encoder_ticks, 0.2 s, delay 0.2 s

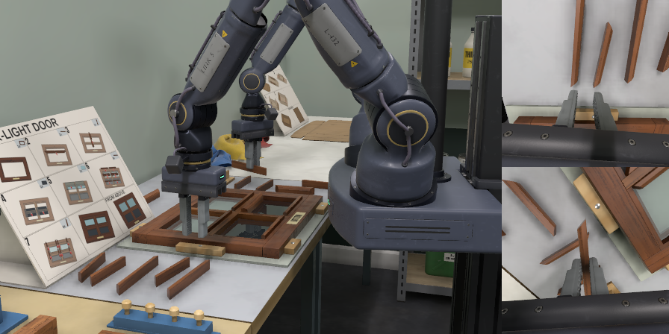R joints 23 27 -1 115 -31 34 47, 377 -347 81, 0 2 -100, 70 71 1, 11. L joints 7 37 7 112 -41 38 -73, 428 211 79, 1 -1 -100, 96 -28 1, 22. Torso joints 570. Base. Camera 200 1331 460, 11 -97 -22, -99 -11 -1
2308,2356,2036,3358,1691,2434,2578,11,2128,2466,2127,3322,1581,2478,1214,22,570,0,0,2048

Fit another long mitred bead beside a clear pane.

2099,2441,1975,3309,1761,2437,3059,0,2255,2473,2118,3283,1576,2467,1065,22,570,0,0,2048
